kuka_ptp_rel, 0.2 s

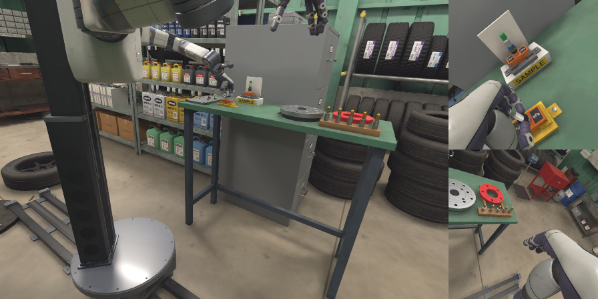R joints 91 56 -56 105 72 -97 42, 555 -286 1209, 0 0 -100, 100 0 0, 96, tips 15 -12 123, 21 106 124, 4 106 125, -13 107 122, -28 104 102. L joints 86 64 -103 116 42 -76 104, 539 325 922, 6 -7 -100, -78 -63 0, 5, tips 18 -32 107, 19 -60 108, 7 -44 66, -10 -41 59, -22 -41 54. Torso joints 713. Base. Camera 228 -903 1129, 23 90 -38, 97 -22 5

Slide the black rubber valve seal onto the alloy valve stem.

L: PTP_REL {A1 -0.11, A2 -0.04, A3 -0.03, A4 -0.08, A5 -0.10, A6 0.08, A7 0.06}
L: GRIP(0.0)
